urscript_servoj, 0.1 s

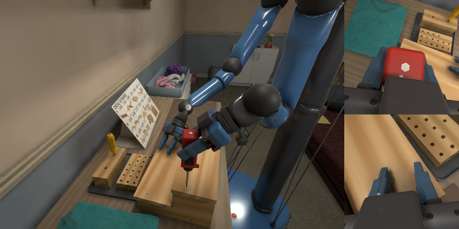R joints -42 30 38 34 -27 -45, 516 261 116, 33 65 -68, 89 -45 0, 40. L joints 59 -2 127 36 -89 -41, 403 499 359, 75 11 -66, 13 -99 -2, 46. Torso joints 834. Base. Camera 365 855 681, 16 -84 -52, -98 -19 0
servoj([-0.7418, 0.5251, 0.6579, 0.5948, -0.4732, -0.7938]) # right
rq_move(148) # right
servoj([1.0258, -0.0389, 2.2151, 0.6220, -1.5531, -0.7098]) # left
rq_move(130) # left
set_torso([0.834])
set_base([0.000, 0.000, 0.0000])

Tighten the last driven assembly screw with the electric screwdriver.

servoj([-0.7428, 0.5418, 0.6169, 0.6051, -0.4645, -0.8051]) # right
servoj([1.0254, -0.0307, 2.1974, 0.6247, -1.5618, -0.7214]) # left
rq_move(157) # left
set_base([0.000, 0.000, -0.0003])
